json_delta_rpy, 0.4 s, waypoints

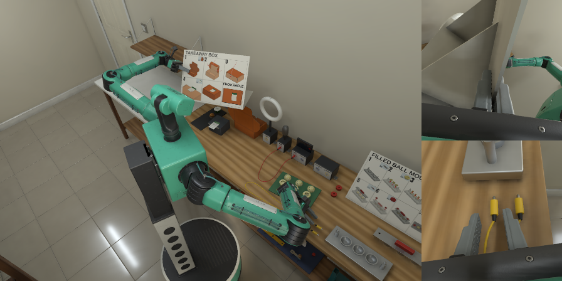R 577 -397 865, 37 -68 -63, -88 -48 0, 30. L 336 573 1347, 54 -81 -24, -64 -58 51, 3. Base. Camera -69 -954 2247, 21 69 -69, 91 -40 -12

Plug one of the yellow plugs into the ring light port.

{"right": {"position": {"x": 11.8, "y": -27.7, "z": -23.4}, "rotation": {"roll": 0.2, "pitch": 0.2, "yaw": 0.5}}, "left": {"position": {"x": -0.2, "y": -0.4, "z": 1.1}, "rotation": {"roll": -0.6, "pitch": -0.6, "yaw": 0.0}, "grip": 0.00}, "base": {"forward": 0.2, "left": 0.1, "turn_left": 0.0}}
